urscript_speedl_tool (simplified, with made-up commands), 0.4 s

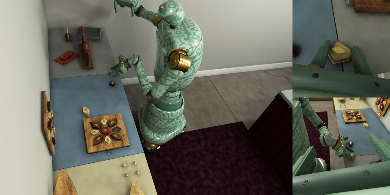R -41 774 1477, 13 40 -91, -94 -23 -24, 110. L -95 1130 1273, -80 60 1, 2 0 100, 45. Base. Camera 1161, 10 73 67, 99 -14 0

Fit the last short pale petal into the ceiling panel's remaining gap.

right: speedl(in_tool([0.000, 0.000, 0.000, 0.00, 0.00, 0.00]), a=5)
right: rq_move(0)
left: speedl(in_tool([0.055, -0.096, -0.055, 0.28, 0.00, -0.22]), a=5)
left: rq_move(174)
set_base([0.000, 0.000, 0.000])
